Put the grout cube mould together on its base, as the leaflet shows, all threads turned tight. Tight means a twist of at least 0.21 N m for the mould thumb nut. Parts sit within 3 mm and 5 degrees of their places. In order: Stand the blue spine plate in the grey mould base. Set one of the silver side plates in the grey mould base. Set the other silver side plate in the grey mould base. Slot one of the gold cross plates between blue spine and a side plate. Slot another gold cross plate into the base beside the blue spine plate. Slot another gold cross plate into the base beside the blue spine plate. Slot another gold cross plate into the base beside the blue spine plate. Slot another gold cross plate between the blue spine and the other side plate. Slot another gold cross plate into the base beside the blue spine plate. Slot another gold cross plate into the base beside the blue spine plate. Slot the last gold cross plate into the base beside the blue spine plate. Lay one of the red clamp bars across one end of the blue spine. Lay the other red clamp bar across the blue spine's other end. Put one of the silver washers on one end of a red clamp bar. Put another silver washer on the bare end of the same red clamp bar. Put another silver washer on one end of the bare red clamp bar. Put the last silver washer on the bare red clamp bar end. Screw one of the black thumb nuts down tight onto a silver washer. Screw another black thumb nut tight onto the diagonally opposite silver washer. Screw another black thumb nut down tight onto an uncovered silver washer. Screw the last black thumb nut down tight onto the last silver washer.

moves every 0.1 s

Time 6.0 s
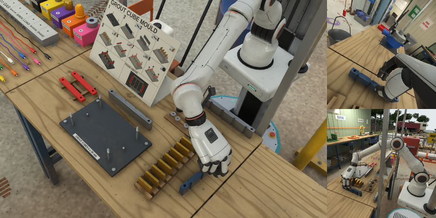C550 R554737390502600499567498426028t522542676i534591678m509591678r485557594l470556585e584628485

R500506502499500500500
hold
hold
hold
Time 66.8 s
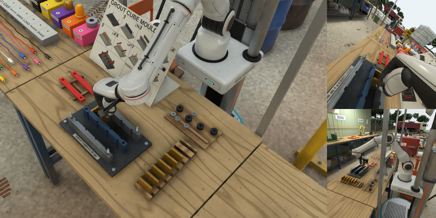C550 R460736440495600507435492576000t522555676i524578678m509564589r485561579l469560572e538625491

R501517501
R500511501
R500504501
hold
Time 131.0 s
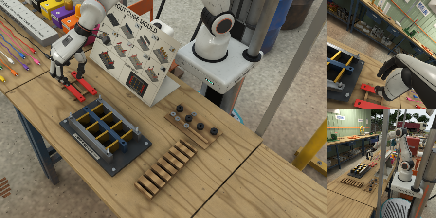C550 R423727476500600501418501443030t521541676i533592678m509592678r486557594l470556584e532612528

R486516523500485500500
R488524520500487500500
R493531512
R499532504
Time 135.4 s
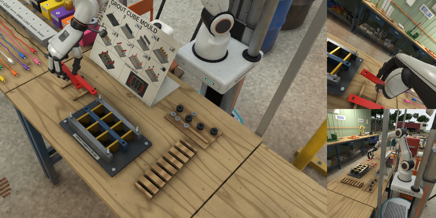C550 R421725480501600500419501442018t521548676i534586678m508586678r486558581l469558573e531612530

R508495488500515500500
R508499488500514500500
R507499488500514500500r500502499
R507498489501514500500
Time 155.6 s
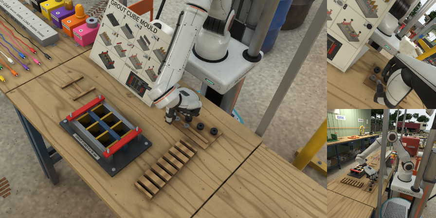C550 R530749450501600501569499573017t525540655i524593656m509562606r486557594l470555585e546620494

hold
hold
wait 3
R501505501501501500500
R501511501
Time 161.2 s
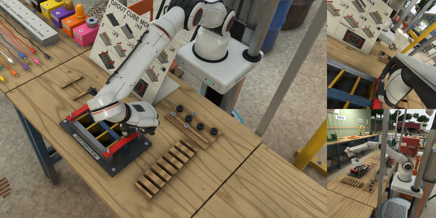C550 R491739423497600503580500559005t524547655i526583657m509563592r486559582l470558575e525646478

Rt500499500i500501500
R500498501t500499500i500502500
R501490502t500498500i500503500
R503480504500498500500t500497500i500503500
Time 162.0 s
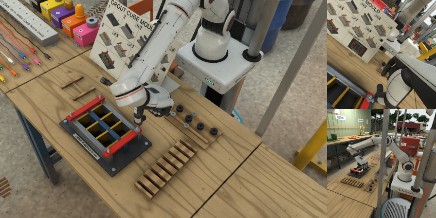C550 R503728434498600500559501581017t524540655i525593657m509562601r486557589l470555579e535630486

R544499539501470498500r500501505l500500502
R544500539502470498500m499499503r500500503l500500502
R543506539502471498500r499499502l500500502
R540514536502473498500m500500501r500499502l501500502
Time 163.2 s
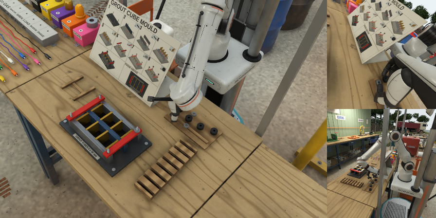C550 R526749456500600502506498600017t524540655i524594657m509562605r486557594l470555584e554617495

R500500501
R500504501
R500508502501500500500
R500509502
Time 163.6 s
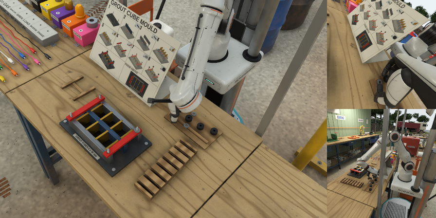C550 R526751456500600503506497600017t524540655i524594657m509562605r486557594l470555584e553618494

R500508501
R500504501
R500501501
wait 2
Rt500505500i501495500
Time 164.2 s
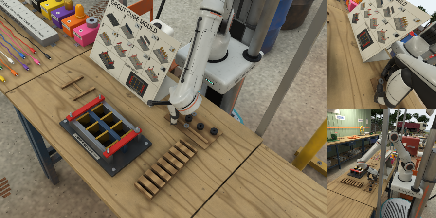C550 R526753456500600502506498600016t524540655i524594657m509562605r486557594l470555584e553619492

hold
Ri501495500
Rt500502500i500495500
Ri500495500
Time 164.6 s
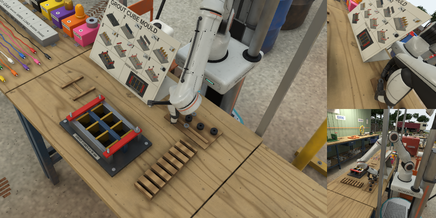C550 R526753456500600502506498600008t524545655i525587657m509562605r486557594l470555584e553619492

Rt500502500i500495500
Rt500503500i501495500
Rt500504500i501495500
Rt500500499i500499499
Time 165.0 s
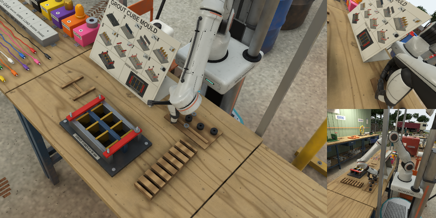C550 R526753456500600502506498600004t524547656i526583658m509562605r486557594l470555584e553619492

Rt500502498i500497498m500500499r500500498l500500499
Rt501504497i501496497m500500495r500500496l501500496
Rr500500496l501501496
R500497501t501505498i501496498m500500495r500500496l501501496
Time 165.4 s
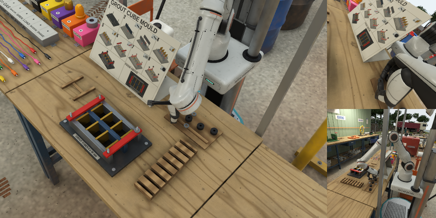C550 R526753456500600502506498600004t524547654i526582657m509562600r486557590l470556580e553619492

R500491501m500500496r500500496l501501496
R500481501m500500496r500500496
R500468502m500500496r500501496l500501497
R495458498500498500500m500500496r500501496l500501497
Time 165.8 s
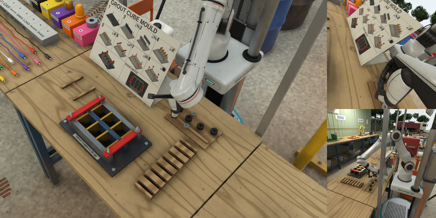C550 R526743456500600502506498600004t524547654i526582657m509562595r486557585l470557576e554616497

R485453488500494500500m500500496r500501496l500501497
R472461476500489500500
R459480464500484500500m500501497r499502498l500501498
R451496457501480500500
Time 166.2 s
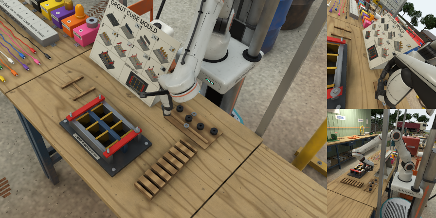C550 R512729443501600502487499599004t524547654i526582657m509563591r486559581l469559573e553616497

R449502455501479501500
R448501455499479502500m500501500r500502499
R449500456498479502500
R449500455498479502500
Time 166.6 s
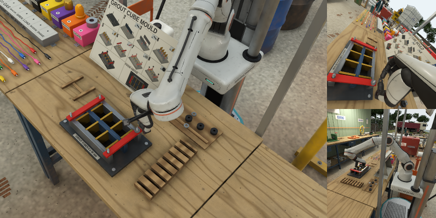C550 R491730422501600503457498590005t524547654i526582657m509564590r486561581l469559573e546628484

R449500455498479502500
R449500456498479502500
R453499460498480501500
R461502467498484501500
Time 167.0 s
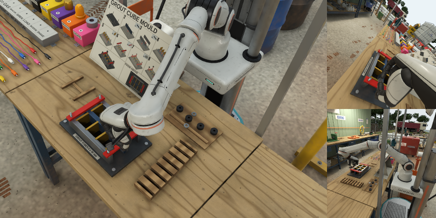C550 R471730403501600503432499574005t524547654i526582657m509564590r486561580l469559573e539642474

R476508480498490502500
R488510490
R496505497498498502500
hold
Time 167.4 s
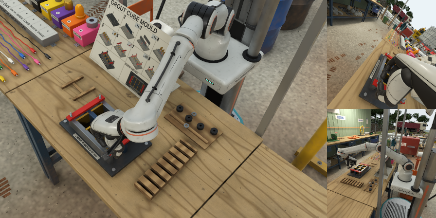C550 R467733398499600501428498569005t524547654i526582657m509564590r486561580l469559573e537648470

hold
hold
R500502502500500501500
R501505503501500502500
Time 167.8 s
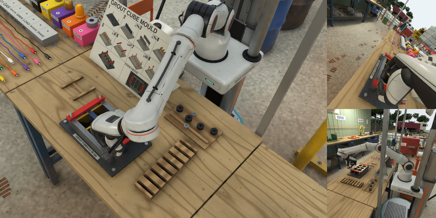C550 R467734399498600501428498569005t524547654i526582657m509564590r486561580l469559573e537648471

R501507503
R501508502
R500510501
R500509501
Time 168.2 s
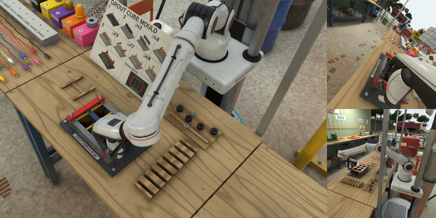C550 R467738399497600502428496569005t524547654i526582657m509564590r486561580l469559573e537649470

R500505501
hold
hold
R500500501t501503499i500497499
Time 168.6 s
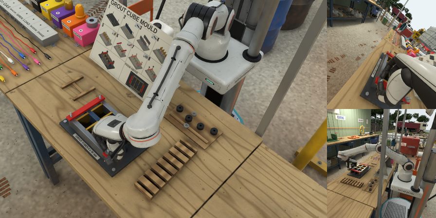C550 R467739399497600502428497569005t524547654i526582657m509564590r486561580l469559573e537649470

Rt500501500i500499500
Rt500499500i500501500
R500497502i500502500
R502490503t500497500i500503500
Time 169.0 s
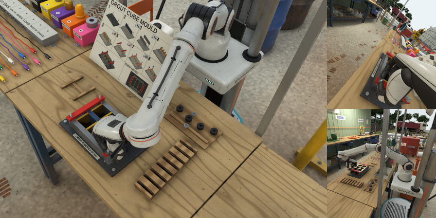C550 R467738399497600502428497569006t524546655i526584657m509564590r486561580l469559573e537649470

R506482505500501500500t500494500i499507500m500499505r500498503l501498503
R521482513500503500500t500493500i499509500m500498510r500497505l500499505
R537487522500505499500t500496500i499507500m500498510r500496506l500499504
R549492527500506499500m500500508r500499508l501498507
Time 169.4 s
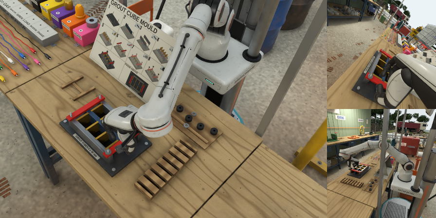C550 R478732405498600501431497573016t524540655i525593657m509561601r486557587l469557577e542639475

R554496531500508499500m500500505r500500507l501498506
R556499532500508499500l501499506
R555500531501508499500m499500502r500500503
R556500532501508499500
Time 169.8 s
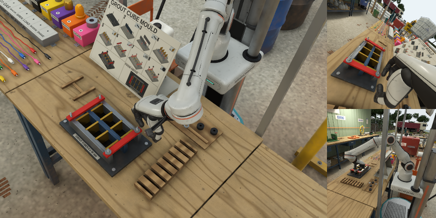C550 R499732418497600500439498579017t524540655i525593657m509561605r486557593l470555584e552625485

R556499532501508498500
R556499532501508498500
R555500531501508498500
R555503531501508498500
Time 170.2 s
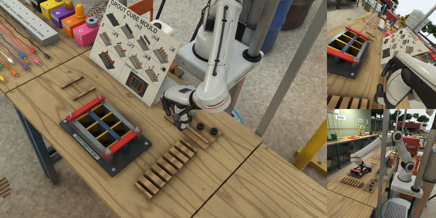C550 R526732434498600500450499586017t524540655i525593657m508562605r486557594l470555585e561617494

R551509530501507498500
R535524521501505498500
R518538511501503498500
R506536504
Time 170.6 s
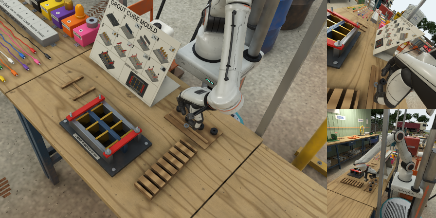C550 R538744441499600501455498589017t524540655i525593657m508562605r486557594l470556585e565616495

R502524502
R500510502
hold
R500499501
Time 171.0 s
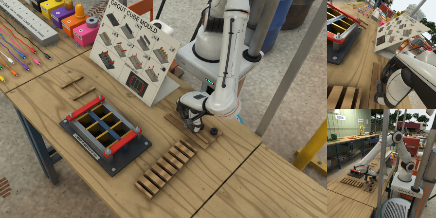C550 R539748441500600501455499589017t524540655i525593657m508562605r486557594l470556585e565618492

hold
R500501501
R499506501500501501500
R499511501501501501500
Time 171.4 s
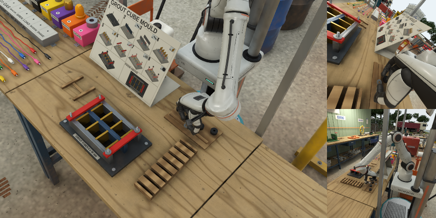C550 R539750441499600501456498590017t524540655i525593657m508562605r486557594l470556585e565618491

R499512501
R500510501
R500505501
hold
Ri499500501
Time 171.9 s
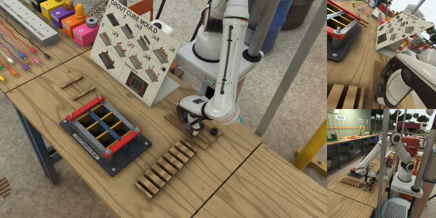C550 R538754441499600502456497590017t524540655i524593656m508562605r486557594l470556585e565620488

hold
Rt500503500i500498501
Rt500505500i500496501
hold
Ri500495501
Rt499503500
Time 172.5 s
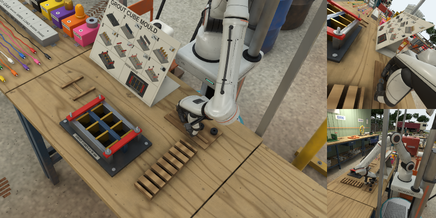C550 R538754441499600502456497590011t525543655i525590656m508561605r486557594l470556585e565620488

Ri500495500
Rt499503499i500495500
Rt499504499
Ri500496500
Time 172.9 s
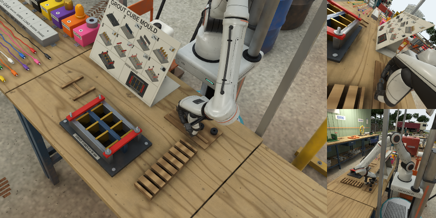C550 R538754441499600502456497590007t525545655i525586656m508561605r486557594l470556585e565620488

Rt499504500i500496501
Rt499504500i500496501
Rt499504500i500499501
Rt499502498i500499499r500500499l500500499
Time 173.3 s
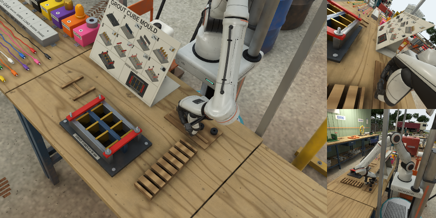C550 R538754441499600502456498590004t525547656i525583657m508561605r486557594l470556585e565620488

Rt500503497i501497498m500500496r500500496l500500497
R500500502l501500496
R500495502t499504498i500496499m501500495r500500496l501501496
R498490502t499504499m501500495r500500496l501501496
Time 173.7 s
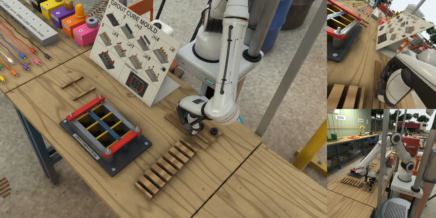C550 R538753441499600502456498590003t525548654i526583656m509561601r486557589l470556581e565620489

R486487505t499502500i500498500r500500496
R472487509m500501497r499501497l500501498
R456486512r499502498
R446486514r500501499
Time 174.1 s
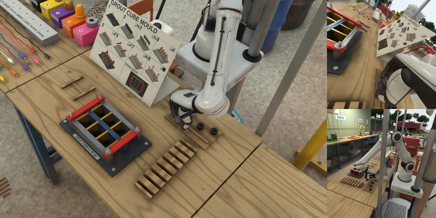C550 R527748444499600502456498590004t525548655i525583657m509562596r486558585l470557577e560617493

R441486516
R440486517
R440485516t501503499i501496498
R440485516m500500499r499501499l500500499
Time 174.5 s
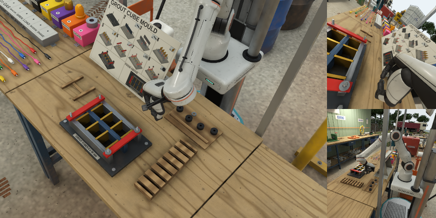C550 R501742450501600502456499590004t525548655i526583657m509563596r486558585l470557577e551616498

R439485517t501504499i501495498m500500498r499501498l500500498
R439485517m500501497r500501497l500501498
R440485516499499501500m500501497r500501497l500501498
R441486516i501495497m500501497l501501498
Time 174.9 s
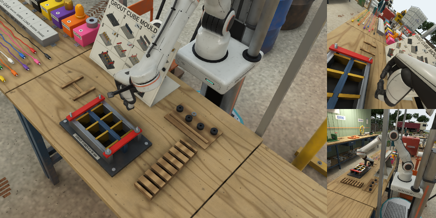C550 R474735456501600501455499589004t525548655i526582657m509563593r486559582l469558575e542617501

R444486515500500502500t500504498r500501498
R451489513
R468498509
R483505505
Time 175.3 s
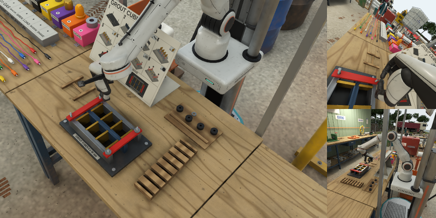C550 R453732460501600501455499589004t525548655i526582657m509564591r486560581l470559574e534621501

R494505501
hold
R501500500t499502499i500497498m500499501r499500501l500500501
Rm500499503r500499503l500499502
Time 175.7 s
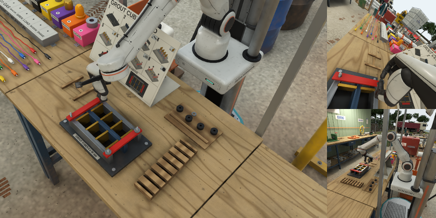C550 R451733461500600501455499589004t525548655i526582657m509564591r486560581l469559574e533622501

Rm500499504r500499503l501499503
Rr500499503
R501499500
hold
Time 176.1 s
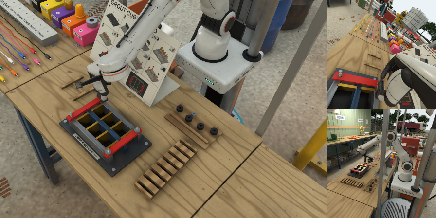C550 R452733460499600501455499589004t525548655i526582657m510563595r486559585l470558577e533622501

Rm500500502l500499501
hold
hold
R500500500501500501500
R499501500502500501500
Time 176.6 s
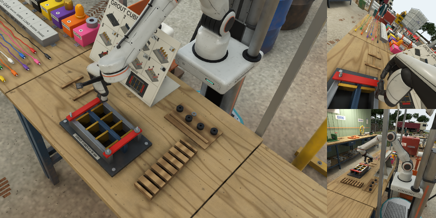C550 R451734460499600502455497589004t525548655i526582657m510562597r486559585l469557578e533622500

R499502500502500501500
R499503500502500501500
R500505501
R500508501
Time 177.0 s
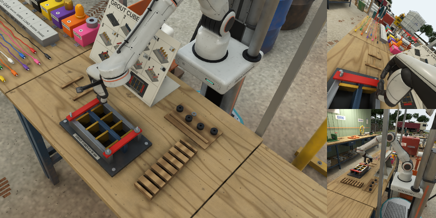C550 R451736460498600505455495589004t525548655i525583657m510562597r486559585l469557578e532623498

R500509501
R501509501
R501505501
hold
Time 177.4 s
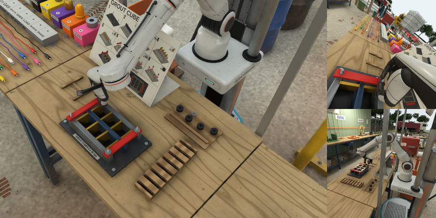C550 R451739460498600505455495589004t525548655i526583657m510562597r486559585l469557578e531625497

R500499501
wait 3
Rt500501500i500498500
R500500501t500499500i500499500
Ri500501500
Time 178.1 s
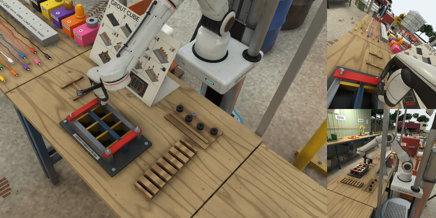C550 R451739460498600504455495589004t525547655i525582657m510562597r486559585l469557578e531625497

R501498501t500498500i500502500
R504489500t500497500i500503500
R509483498500499500500t500495500i499506500m500500502r500499502l500500502
R526487491500496500500t500493500i499509500m500500503r500500503
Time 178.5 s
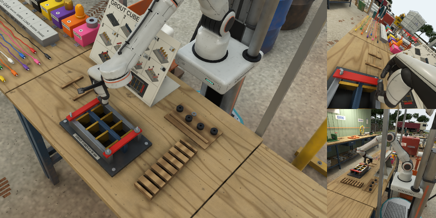C550 R452735460497600504455495589009t525544655i525586657m510562597r486558586l469557578e533623499

R544498485499494500500t500496500m499498505r500501504l500500502
R556505482499493500500m499499506r500500503l501500502
R560509482500493499500r500500503l501500502
R562511486500493499500m500501503r500500503l501500502
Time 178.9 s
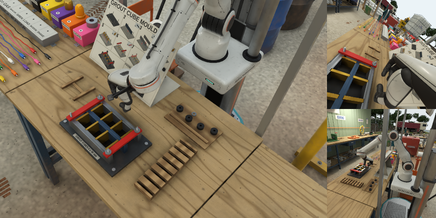C550 R475736453497600503446495584016t524540655i524593657m509561604r486558590l469557581e544617500

R564512490499493499500r500500503l500500502
R564510496499493498500r500499502l500500502
R565509500499493498500l500499502
R565509505499494498500r500499501l501499501
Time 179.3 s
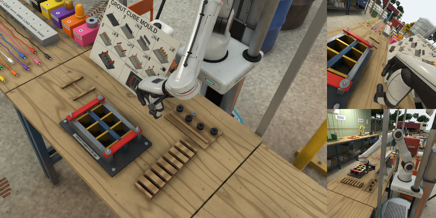C550 R503741451496600502437496578017t524540655i525594657m509562605r486558593l469556584e556613502

R564509507499495498500l501499501
R564508509499495498500
R563508510500495497500
R560507509500495497500
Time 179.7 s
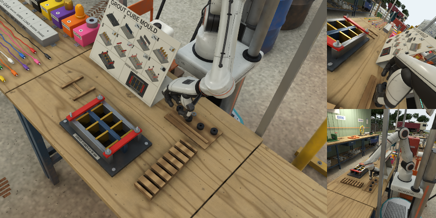C550 R531745455497600501431497572017t524540655i525594657m509562605r486557594l470555584e566610507

R552507508500495498500
R534510506500497498500
R517513503500499497500
R506509501
